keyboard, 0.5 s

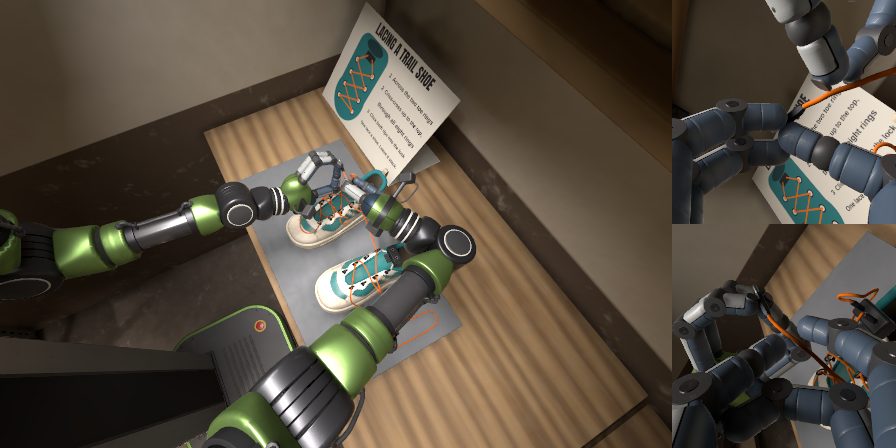R 32 562 344, -51 42 75, 71 70 9, 0, tips 0 -7 144, 12 17 146, -12 -21 97. L 12 554 394, 81 -29 51, 41 90 -15, 0, tips 0 5 129, 12 -7 131, -12 -3 129. Base. Camera 800, 0 91 41, 100 0 0

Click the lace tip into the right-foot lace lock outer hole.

R> a9 r5 w7 k4 e6 l10
